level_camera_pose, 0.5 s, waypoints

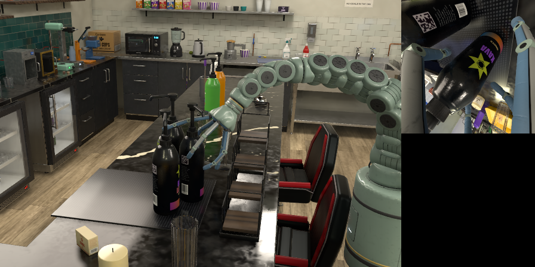R -14 523 1265, -62 76 -20, 31 -1 -95, 111, tips 0 -66 192, 121 -39 179, 35 48 191, -35 48 191, -123 -40 178. Camera 1777, 1 33 94, 100 -2 0
R496631566438576480531499405111t500500500i500500500m500500500r500500500l500500500

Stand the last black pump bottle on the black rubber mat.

R500616572440576477535499406120i516494488m504505500r496505500l485496488
